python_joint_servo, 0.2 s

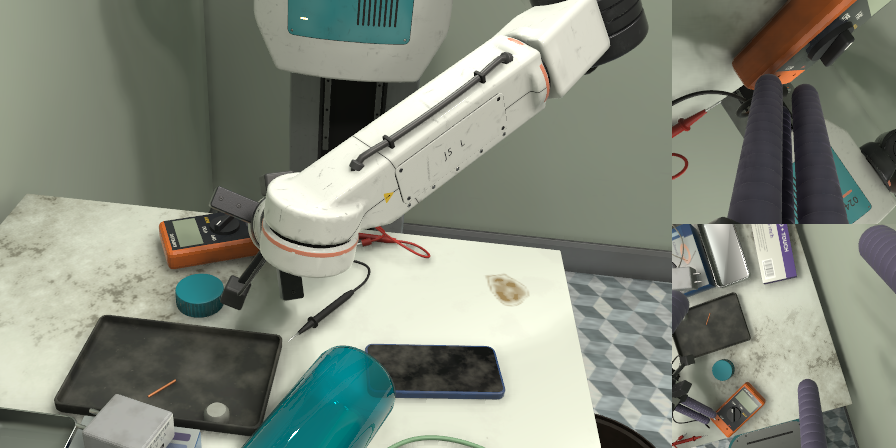R joints 170 -15 -25 95 45 -57 138, 664 -337 408, 57 -9 -81, 35 -87 35, 116. L joints 99 10 60 64 20 -113 70, 528 -56 50, -75 -33 -57, 9 -91 41, 10. Torso joints 568. Camera 1273 95 579, -82 -7 -57, -12 99 5
right.servo_j([2.970, -0.265, -0.429, 1.652, 0.792, -0.992, 2.403])
right.gripper.move(0.116)
left.servo_j([1.732, 0.178, 1.047, 1.126, 0.346, -1.965, 1.214])
left.gripper.move(0.010)
torso.move(0.568)

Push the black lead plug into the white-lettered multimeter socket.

left.servo_j([1.737, 0.180, 1.047, 1.130, 0.351, -1.967, 1.218])
left.gripper.move(0.000)
